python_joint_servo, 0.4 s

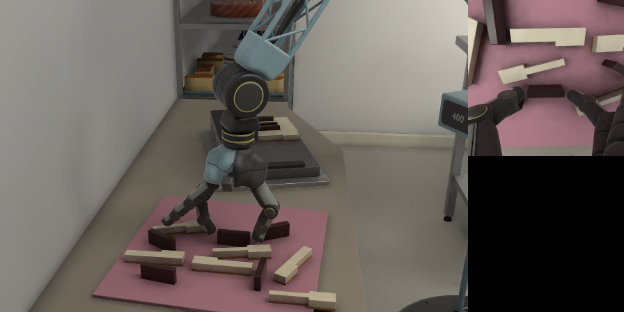R joints -1 41 -4 104 2 33 33, 732 -29 45, 4 -3 -100, 80 -59 5, 72, tips 0 -49 176, 30 125 157, 0 47 178, -30 119 162. Torso joints 490. Base. Camera 1117 880 610, -36 -85 -39, -92 39 0
arm.servo_j([-0.014, 0.724, -0.062, 1.809, 0.031, 0.572, 0.581])
arm.gripper.move(0.072)
arm.move_thumb(0.000, -0.049, 0.176)
arm.move_index(0.030, 0.125, 0.157)
arm.move_middle(0.000, 0.047, 0.178)
arm.move_ring(-0.030, 0.119, 0.162)
torso.move(0.490)
base.move(0.000, 0.000, 0.000)

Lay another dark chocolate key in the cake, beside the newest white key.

arm.gripper.move(0.047)
arm.move_thumb(0.000, -0.043, 0.176)
arm.move_index(0.030, 0.127, 0.155)
arm.move_middle(0.000, 0.038, 0.178)
arm.move_ring(-0.030, 0.122, 0.159)
base.move(0.000, 0.000, -0.001)
